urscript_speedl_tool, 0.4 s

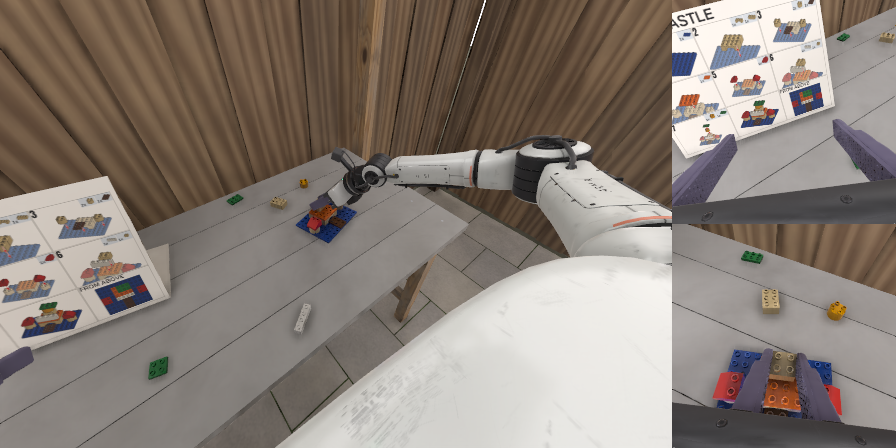R -55 504 586, -59 71 39, 56 1 83, 31. L -500 371 87, -18 64 75, 97 0 23, 128. Base. Camera 561, 0 72 70, 100 0 0

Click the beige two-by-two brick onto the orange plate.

speedl(in_tool([-0.032, -0.002, 0.019, -0.01, -0.07, 0.00]), a=5) # right
rq_move(214) # right
speedl(in_tool([0.000, 0.000, 0.000, 0.00, 0.00, 0.00]), a=5) # left
rq_move(0) # left
set_base([0.000, 0.000, 0.000])
